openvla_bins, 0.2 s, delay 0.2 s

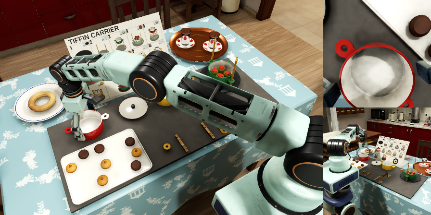R -293 63 981, 2 65 76, -7 76 -64, 138. Base. Camera 829, -2 -65 -76

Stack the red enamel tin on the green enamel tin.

128 128 127 128 128 128 198 128 128 128
